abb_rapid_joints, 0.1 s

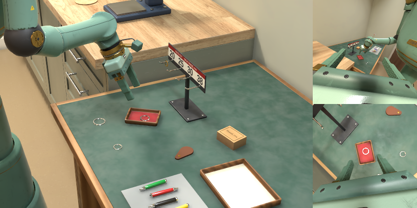R joints -17 6 7 97 140 86 48, 263 -392 102, 12 -38 -92, -96 -29 -1, 70. L joints 28 35 -50 82 -69 81 -124, 368 66 352, -19 -98 -7, -98 20 -2, 110. Torso joints 591. Camera -895 -1077 874, 76 39 -52, 46 -89 0
T_ROB_R: MoveAbsJ [-16.5,6.4,6.7,96.9,140.5,85.5,47.8], vmax, fine, tool0;
T_ROB_R: g_MoveTo 70.0;
T_ROB_L: MoveAbsJ [28.0,35.1,-49.5,81.5,-68.8,80.6,-124.4], vmax, fine, tool0;
T_ROB_L: g_MoveTo 110.0;
Set_torso [591.0];

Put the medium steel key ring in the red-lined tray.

T_ROB_R: MoveAbsJ [-17.5,5.8,6.0,100.3,137.5,88.7,47.3], vmax, fine, tool0;
T_ROB_L: MoveAbsJ [28.0,35.1,-49.5,81.6,-68.8,80.5,-124.3], vmax, fine, tool0;
